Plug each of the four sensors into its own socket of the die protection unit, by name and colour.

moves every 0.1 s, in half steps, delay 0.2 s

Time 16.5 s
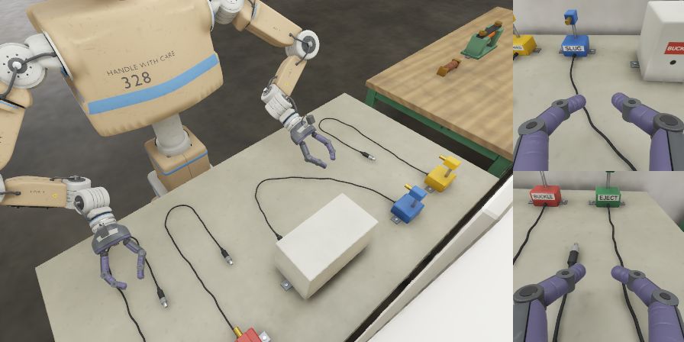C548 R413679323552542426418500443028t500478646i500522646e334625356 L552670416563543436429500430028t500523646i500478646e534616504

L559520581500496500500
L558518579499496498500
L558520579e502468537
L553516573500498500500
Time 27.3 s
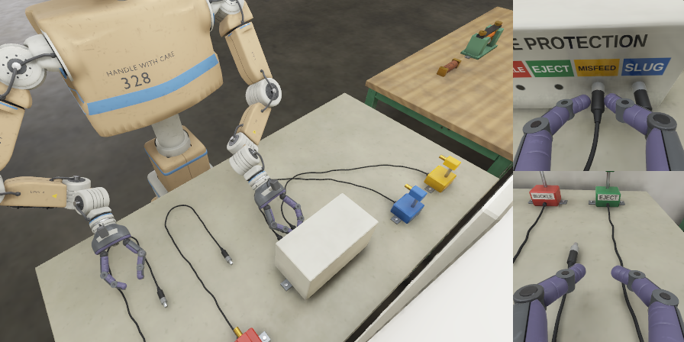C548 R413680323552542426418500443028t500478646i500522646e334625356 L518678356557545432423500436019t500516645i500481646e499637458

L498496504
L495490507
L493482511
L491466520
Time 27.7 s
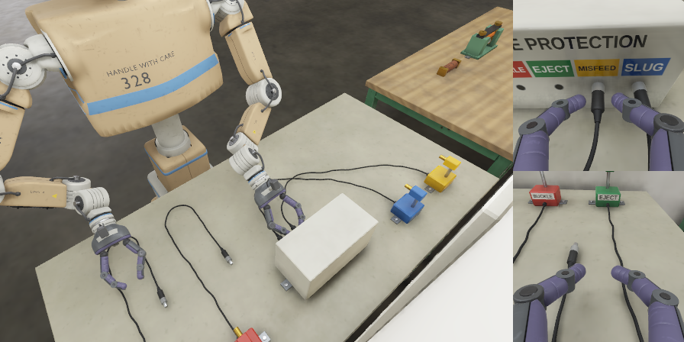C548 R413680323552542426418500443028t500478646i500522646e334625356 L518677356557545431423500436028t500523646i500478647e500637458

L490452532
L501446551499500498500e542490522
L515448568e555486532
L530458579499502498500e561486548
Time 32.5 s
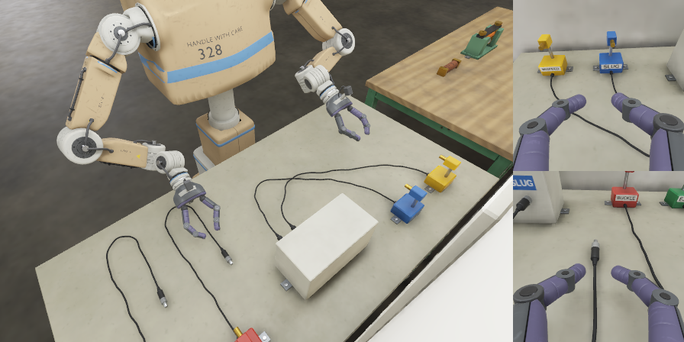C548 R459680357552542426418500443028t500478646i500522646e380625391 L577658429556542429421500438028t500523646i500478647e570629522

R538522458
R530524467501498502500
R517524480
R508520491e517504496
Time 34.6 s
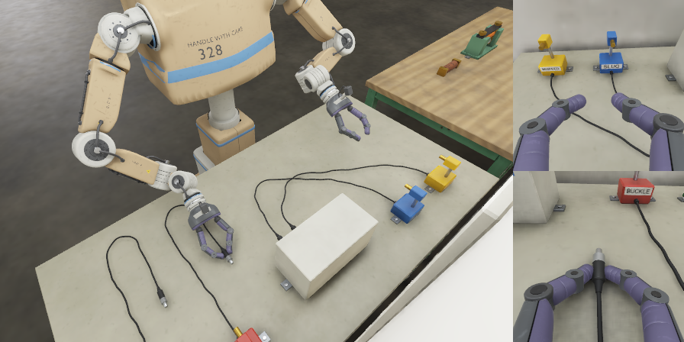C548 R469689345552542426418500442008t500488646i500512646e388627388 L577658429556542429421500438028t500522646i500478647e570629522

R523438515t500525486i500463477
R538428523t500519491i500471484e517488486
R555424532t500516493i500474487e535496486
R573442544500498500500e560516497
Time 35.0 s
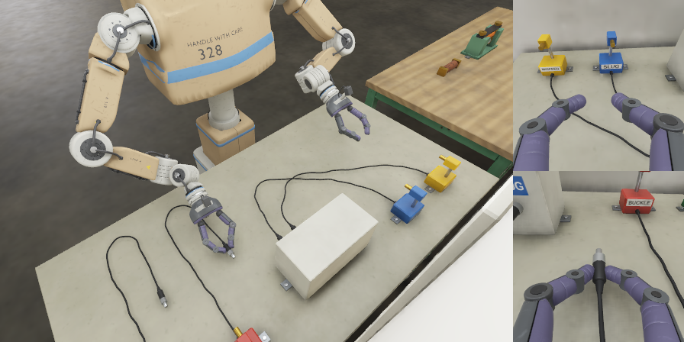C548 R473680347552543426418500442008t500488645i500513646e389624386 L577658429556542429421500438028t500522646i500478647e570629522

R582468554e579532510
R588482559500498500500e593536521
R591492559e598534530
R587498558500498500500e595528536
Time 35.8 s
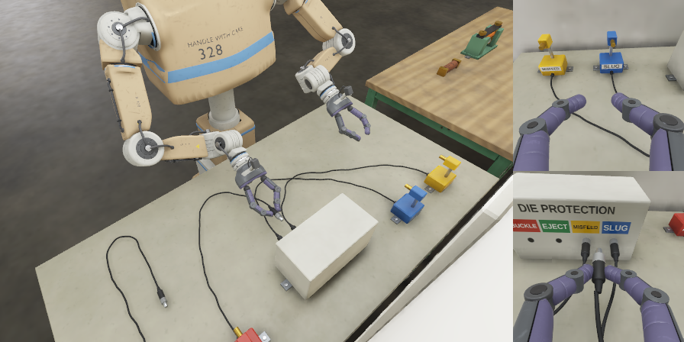C548 R509670369554543428420500440009t500487646i500513646e425634397 L577658429556542429421500438028t500522646i500478647e570629522

R582508546500498500500t500521489i500470483e563506551
R566522523t500525487i500465479e541508544
R547534500502498499500t500528484i500461474e520508533
R525532490t500531481i500457469
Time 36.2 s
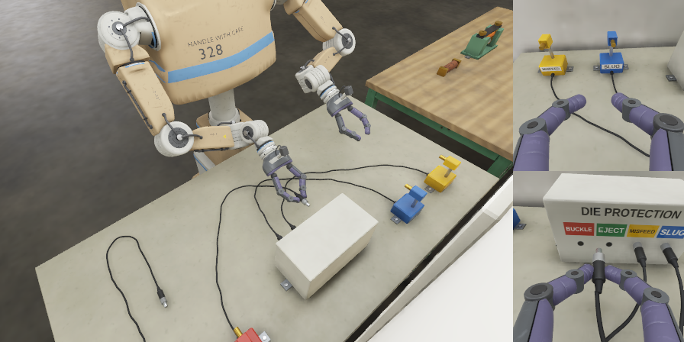C548 R526671379554544428420499439008t500488646i500513646e437635405 L577658429556542429421500438028t500522646i500478647e570629522

R507522489t500534478i500454464
R499510493t500535476i500452461
Rt500533479i500454465
Rt500528484i500460473
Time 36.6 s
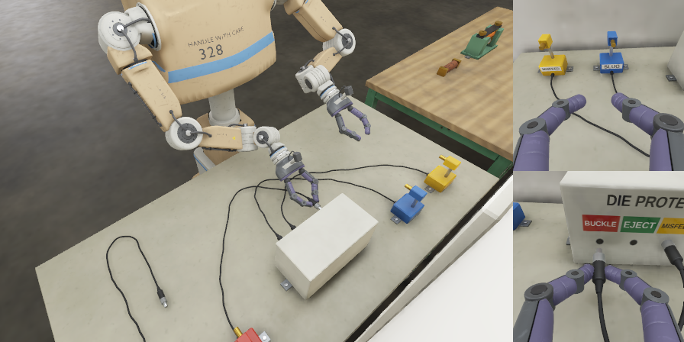C548 R533677378555544429421500439008t500488645i500513646e441637411 L577658429556542429421500438028t500522646i500478647e570629522

Rt500522488i500467480
Rt500516492i500474487
hold
R496496501
R494494502
hold
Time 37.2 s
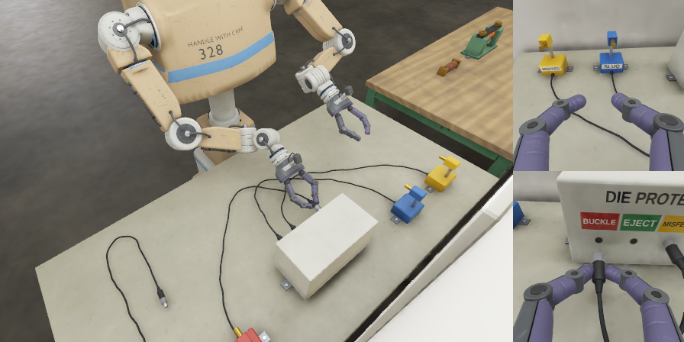C548 R533678377555544429421500439009t500488646i500513646e440637411 L577658429556542429421500438028t500522646i500478647e570629522

hold
hold
R503498495
R507498489
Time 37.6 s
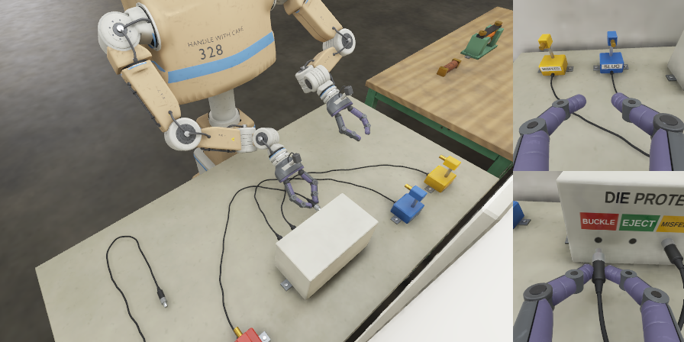C548 R533677378555544429421500439009t500488646i500513646e440637410 L577658429556542429421500438028t500522646i500478647e570629522

R510496487501502502500
R510496487
R508496488
R507496489
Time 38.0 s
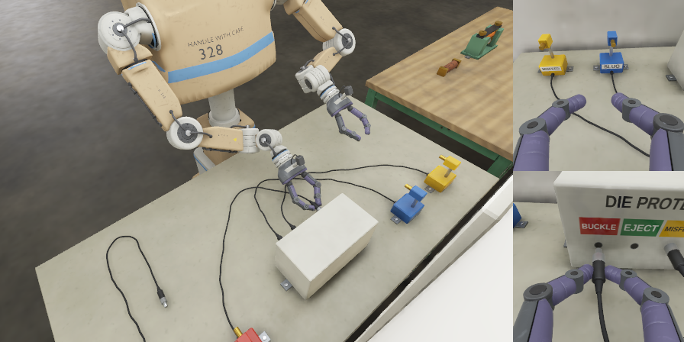C548 R535677375554545429420500439009t500488646i500513646e441636411 L577658429556542429421500438028t500522646i500478647e570629522

R507496489
R505496488
R508496485t500519491i500472485
R510496481t500523489i500467481
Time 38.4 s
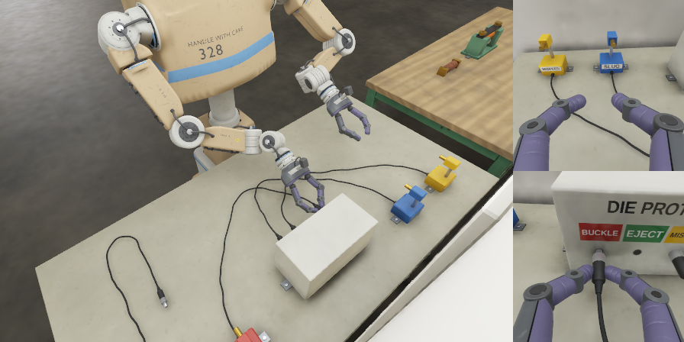C548 R537677373554545429420500440008t500488645i500513646e443635411 L577658429556542429421500438028t500522646i500478647e570629522

R512496480t500526486i500463476
R512494477t500529483i500459472
Rt500533479i500457469
Rt500536476i500454465
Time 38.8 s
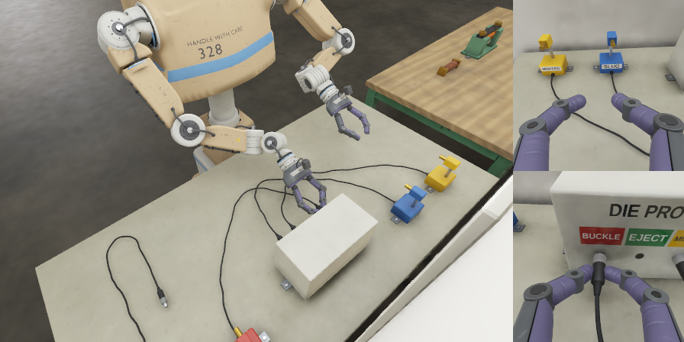C548 R539678372554546429420500439008t500488645i500512644e445635412 L576658429556542429421500438028t500522646i500478647e570629522

hold
hold
R502496490t500534477
R498496494
R496496498
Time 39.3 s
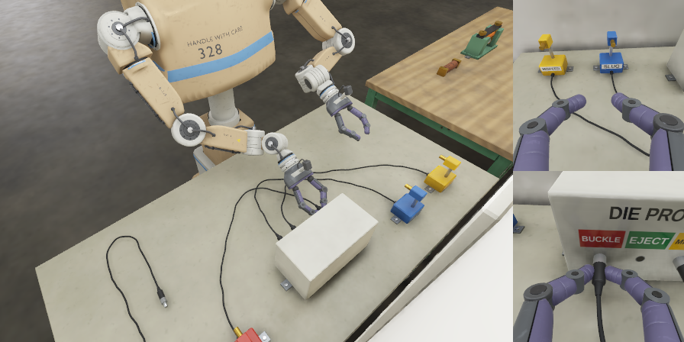C548 R539678371554545429421500439007t500489645i500512645e445635412 L577658429556542429421500438028t500522646i500478647e570629522

R493496501
hold
hold
Rt500526486i500464478
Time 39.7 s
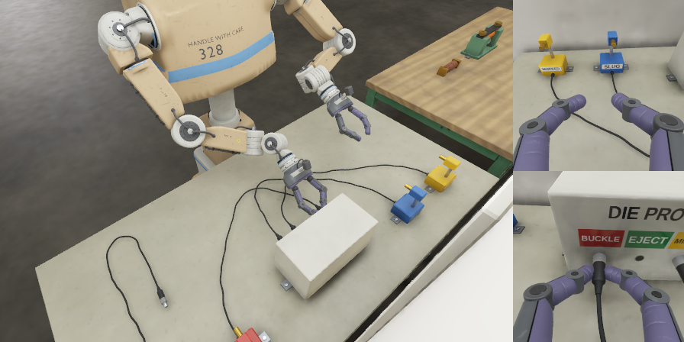C548 R539678371554545429421500439007t500488645i500512645e444635412 L577658429556542429421500438028t500523646i500478647e570629522

R496496501t500509496i500486494
Rt500499500i500501500
Rt500497500i500503500
Rt500496500i500504500
Rt500492500i500507500
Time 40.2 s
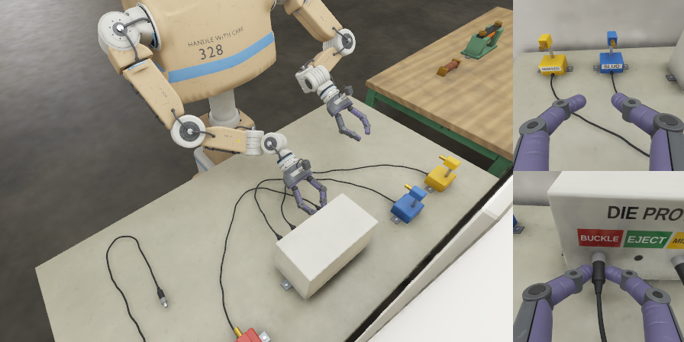C548 R538677371554545429420500439012t500485646i500514646e444635412 L577658429556542429421500438028t500523646i500478647e570629522

Rt500492500i500507501
Rt500495500i500505501
R497494503
R494488505e499494490
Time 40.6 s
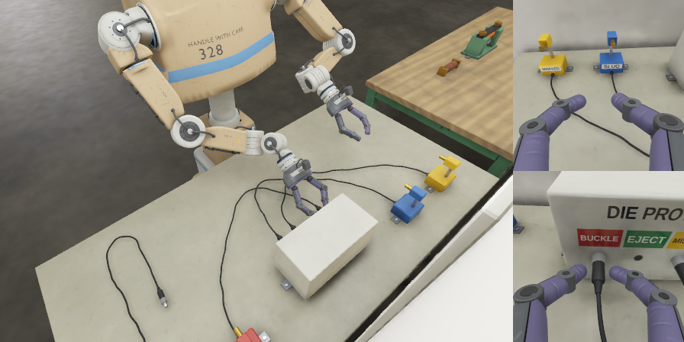C548 R538677371554545429420500440026t500478646i500520646e444635412 L577658429556542429421500438028t500522646i500478647e570629522

R489478509
R477462514
R464450517
R439454504499502498500
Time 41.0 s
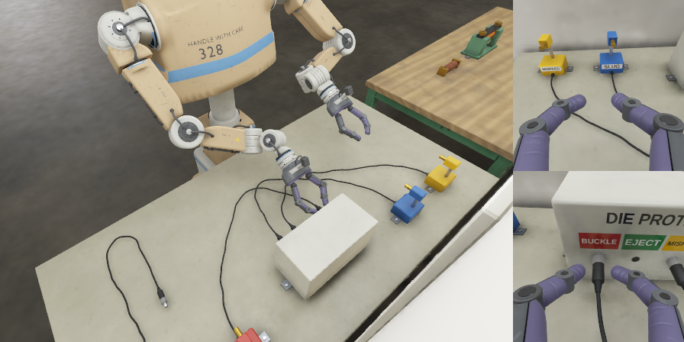C548 R537674373554545429420500439028t500477646i500522646e443634410 L577658429556542429421500438028t500522646i500478647e570629522

R414466488e448492444
R400482474e434490443
R398492465e428492451
R398496462e420490457
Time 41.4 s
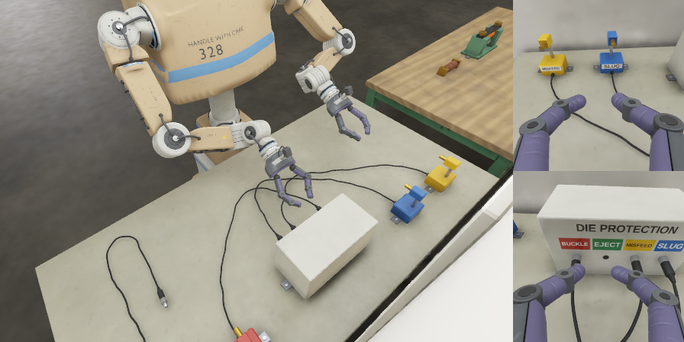C548 R523666372554544429420500440028t500477646i500522646e435634401 L577658429556542429421500438028t500523646i500478647e570629522

R398498462498502501500e415488464
R398498462e412484469
R396498462497502500500e406480472
R398500462e404472476
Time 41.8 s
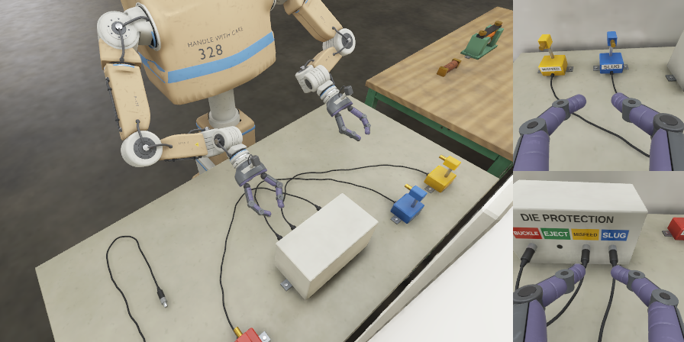C548 R499666363553545428420500440028t500477646i500522646e412630389 L577658429556542429421500438028t500522646i500478647e570629522

R401502463499502498500e404464481
R400506464e403458487
R400508464500502500500e407452492
R402512464500502500500e417450497
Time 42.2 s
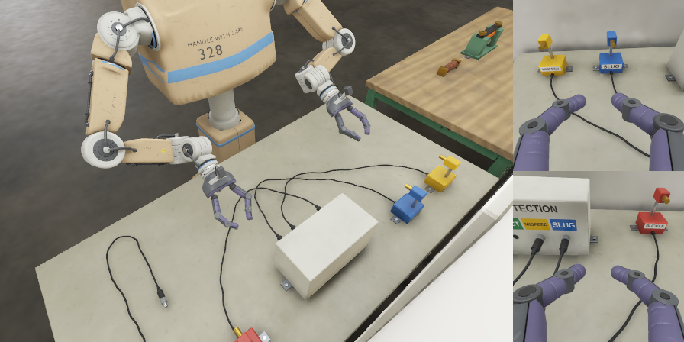C548 R477667354553543427419500441028t500477646i500522646e391623384 L577658429556542429421500438028t500522646i500478647e570629522

R404514466e424450503
R404516466e431452508
R402518464499502498500e440452509
R402520467
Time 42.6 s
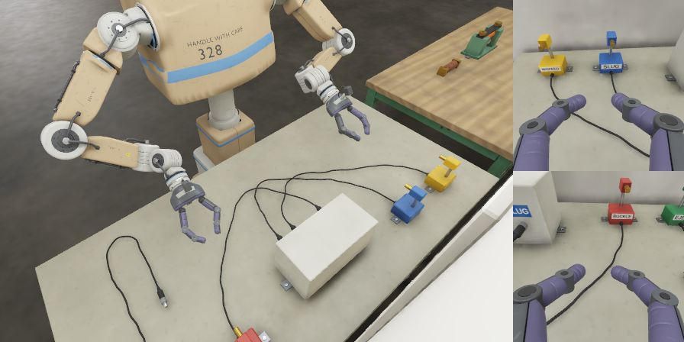C548 R456671346552543427419500442028t500477646i500522646e373612385 L577658429556542429421500438028t500522646i500478647e570629522

R404518466
R404518466
R408518467498502501500
R419514471
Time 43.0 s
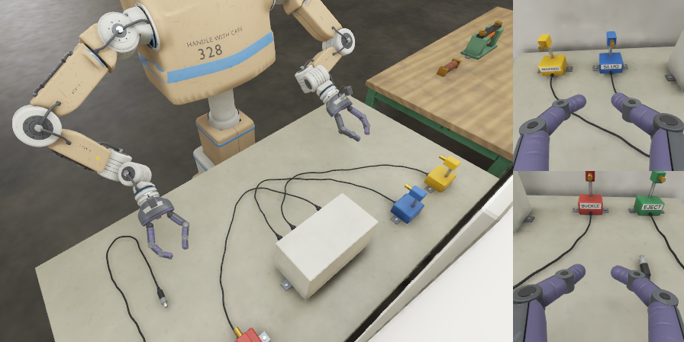C548 R435675338552543426418500442028t500477646i500522646e363603388 L576658429556542429421500438028t500522646i500478647e570629522

R433512475
R454508486
R474502493
R487498497
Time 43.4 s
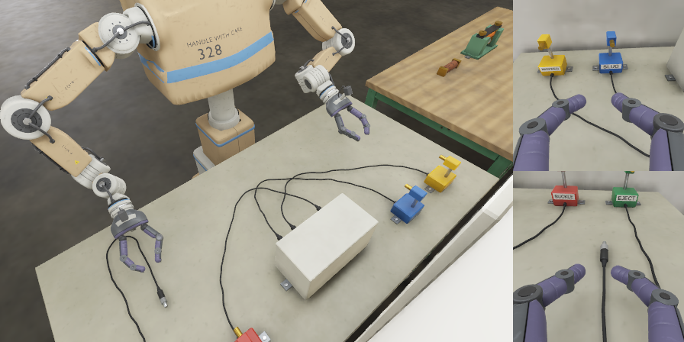C548 R421679332551543426418500443028t500477646i500522646e360601390 L576658428556542429421500438028t500522646i500478647e570629522

hold
hold
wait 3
R504496505
hold
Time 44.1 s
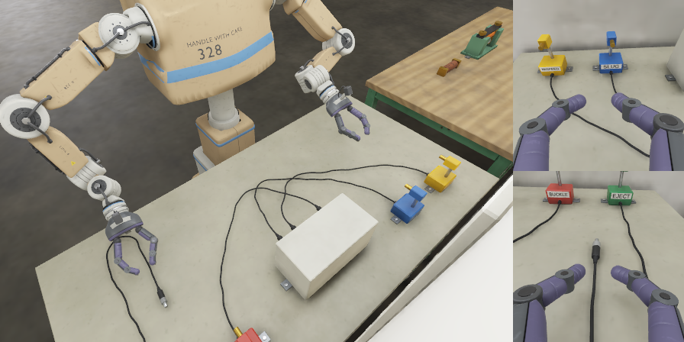C548 R419679332551543425418500443028t500477646i500522646e359600390 L576658428556542429421500438028t500522646i500478647e570629522

R503496503
hold
hold
R505500496
R509504490
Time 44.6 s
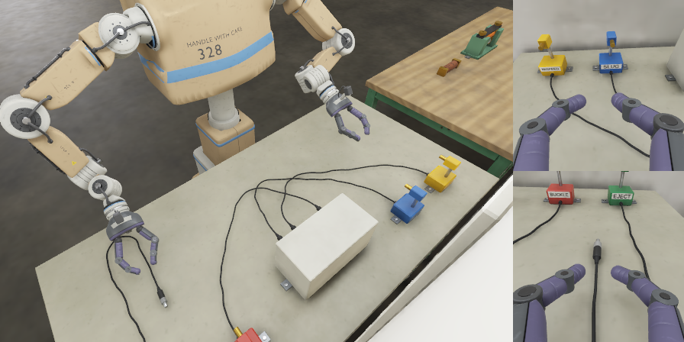C548 R419679332551543425418500443028t500477646i500522646e359601390 L576658428556542429421500438028t500522646i500478647e570629522

R519508479500502500500
R528512469
R535518458
R537522454500502500500e530540496
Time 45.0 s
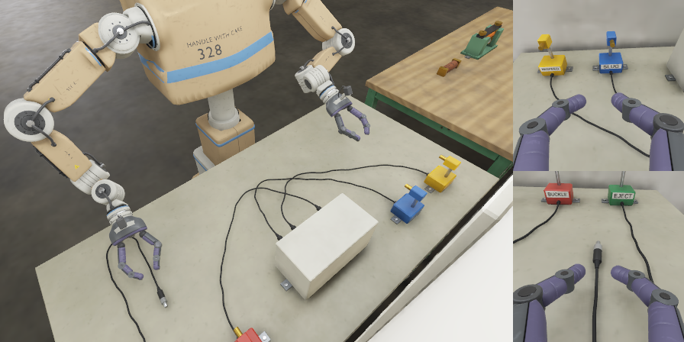C548 R422681328551543425417500444028t500477646i500522646e361602389 L576658429556542429421500438028t500522646i500478647e570629522

R529524463e524542504
R515526480e519534505
R506520492e517526504
R504512499e511518504
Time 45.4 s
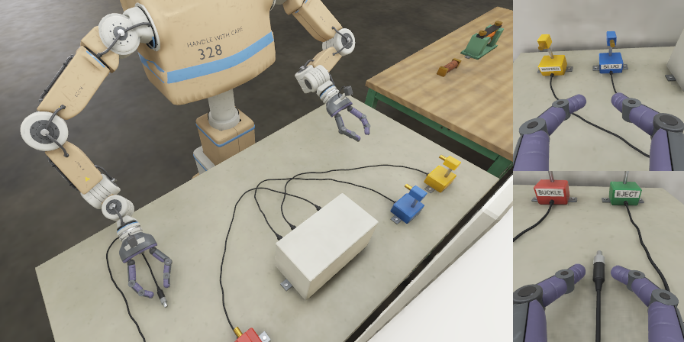C548 R429687319550542425417500445028t500477646i500522646e367610388 L577658428556542429421500438028t500522646i500478647e570629522

R501504502
hold
Rt500500501
hold
